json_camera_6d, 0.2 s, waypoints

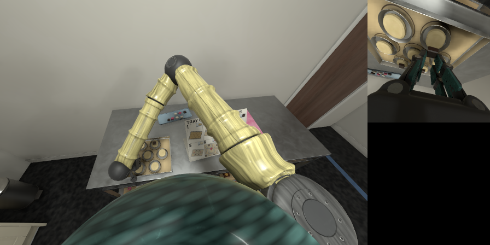R -287 241 745, -8 18 98, -99 11 -10, 21. Base. Head -20 50. Camera 1625, 0 -64 -77
{"arm": {"position": [-0.287, 0.241, 0.745], "rotation": [0.122, 0.978, -0.169, -0.990, 0.107, -0.096], "gripper": 0.021}, "base": [0.000, 0.000, 0.000], "head": [-0.349, 0.873]}

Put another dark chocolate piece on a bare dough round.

{"arm": {"position": [-0.288, 0.244, 0.750], "rotation": [0.116, 0.978, -0.172, -0.991, 0.101, -0.093], "gripper": 0.018}, "base": [0.000, 0.000, -0.001], "head": [-0.347, 0.872]}
